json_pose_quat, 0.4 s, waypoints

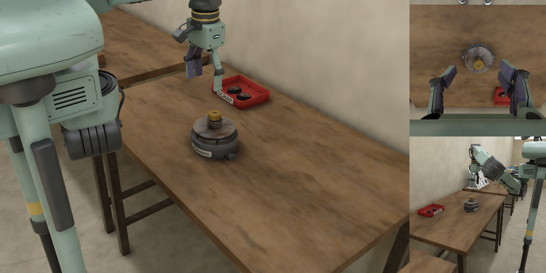R 544 31 979, 1 0 -100, 1 100 0, 86. Base. Camera 6 -694 1404, 50 67 -55, 81 -59 0
{"arm": {"position": [0.544, 0.031, 0.979], "rotation": [0.005, 0.003, 1.000, 0.000], "gripper": 0.086}, "base": [0.000, 0.000, 0.000]}

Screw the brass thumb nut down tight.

{"arm": {"position": [0.538, 0.031, 0.988], "rotation": [0.002, -0.032, 0.999, -0.002], "gripper": 0.090}}
